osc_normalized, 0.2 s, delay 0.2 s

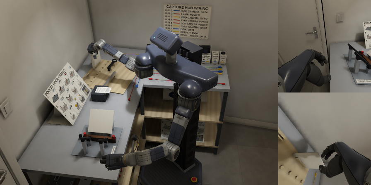R 113 -913 198, -42 -48 -77, 60 -79 16, 24, tips 15 27 124, 24 66 126, 6 66 125, -10 40 66, -22 39 60. L 585 168 171, 0 -59 -80, -88 38 -28, 38, tips 15 -21 125, 23 -73 126, 6 -74 125, -10 -40 66, -21 -39 59. Base. Camera 925 1011 1260, -44 -67 -60, -82 57 -5

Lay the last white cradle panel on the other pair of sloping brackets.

[-0.094, -0.196, -0.023, -0.083, 0.019, 0.096, 0.50, 0.000, 0.000, 0.000, 0.000, 0.000, 0.000, 0.000, 0.000, 0.000, 0.000, 0.000, 0.000, 0.000, 0.000, 0.000, 0.000, 0.000, 0.000, 0.000, 0.000, 0.000, 0.22, 0.000, 0.000, 0.000, 0.000, 0.000, 0.000, 0.000, 0.000, 0.000, 0.000, 0.000, 0.000, 0.000, 0.000, 0.000, 0.000, 0.000, 0.000]
